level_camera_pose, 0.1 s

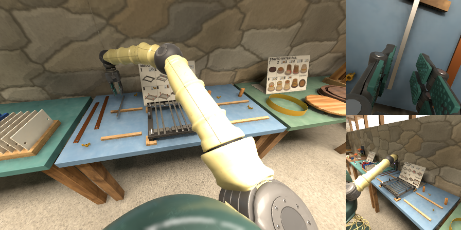R -402 425 756, 1 100 -7, -98 0 -19, 34. Base. Head -31 41. Camera 522, 0 65 76, 100 0 0
R399606439501600493402500481034 B500500500 E500500

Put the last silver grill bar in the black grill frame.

R399609439501600494402500482034
